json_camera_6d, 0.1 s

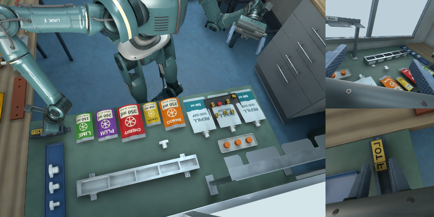R -509 88 823, -66 45 60, -23 -88 41, 32. L 313 -247 744, -42 84 -36, -91 -41 9, 110. Base. Camera 879, 8 -43 -90
{"right": {"position": [-0.509, 0.088, 0.823], "rotation": [-0.714, -0.139, -0.687, -0.226, -0.883, 0.413], "gripper": 0.032}, "left": {"position": [0.313, -0.247, 0.744], "rotation": [0.069, -0.365, -0.928, -0.907, -0.411, 0.094], "gripper": 0.110}, "base": [0.000, 0.000, 0.000]}

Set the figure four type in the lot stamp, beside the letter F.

{"right": {"position": [-0.488, 0.088, 0.805], "rotation": [-0.702, -0.099, -0.705, -0.281, -0.872, 0.402], "gripper": 0.032}, "left": {"position": [0.314, -0.248, 0.744], "rotation": [0.069, -0.365, -0.928, -0.907, -0.411, 0.094], "gripper": 0.110}, "base": [0.000, 0.000, 0.000]}
